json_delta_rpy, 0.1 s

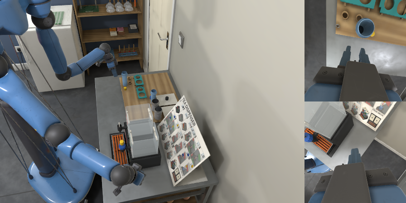R 684 -333 200, 24 52 -82, 91 -42 0, 0. L 348 483 118, 23 7 -97, 34 -94 1, 28. Base. Camera 785 -861 1194, -8 71 -70, 99 14 3

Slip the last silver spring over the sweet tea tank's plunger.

{"left": {"position": {"x": 5.9, "y": 19.0, "z": -13.0}, "rotation": {"roll": 0.6, "pitch": -1.1, "yaw": 0.1}}}
